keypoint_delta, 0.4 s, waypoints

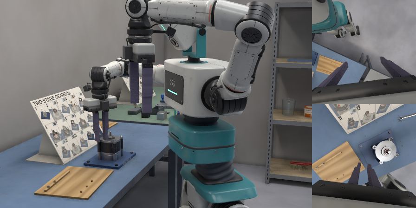R -222 468 1626, 0 100 0, 80 -1 60, 25. L -43 224 1119, 0 100 0, 28 0 -96, 128. Base. Camera 1450, 0 20 98, 100 0 0

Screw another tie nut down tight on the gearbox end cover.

R401544377515500485483501511 L500500500501500500501500500 B500500500
